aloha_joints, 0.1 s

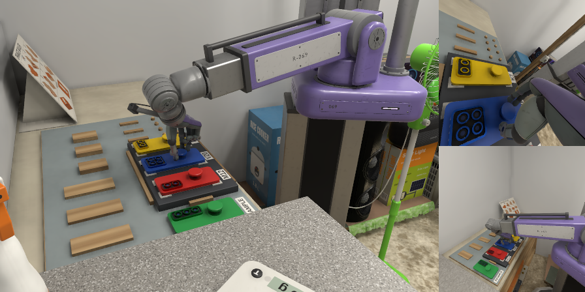R joints 58 81 69 -25 -108 135, 226 -445 65, 0 0 -100, -97 26 0, 43, tips 15 19 122, 24 77 123, 7 76 123, -9 30 74, -18 32 65. Torso joints 696. Base. Camera 1094 -257 526, -89 -8 -45, -9 100 0
[1.012, 1.405, 0.069, -0.442, -1.878, 2.361, 0.46, 0.015, 0.019, 0.122, 0.024, 0.077, 0.123, 0.007, 0.076, 0.123, -0.009, 0.030, 0.074, -0.018, 0.032, 0.065, 0.696, 0.000, 0.000, 0.000]

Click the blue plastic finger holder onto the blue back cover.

[1.013, 1.408, 0.069, -0.443, -1.880, 2.360, 0.46, 0.015, 0.019, 0.121, 0.024, 0.077, 0.123, 0.007, 0.076, 0.123, -0.009, 0.031, 0.077, -0.018, 0.033, 0.067, 0.696, 0.000, 0.000, 0.000]
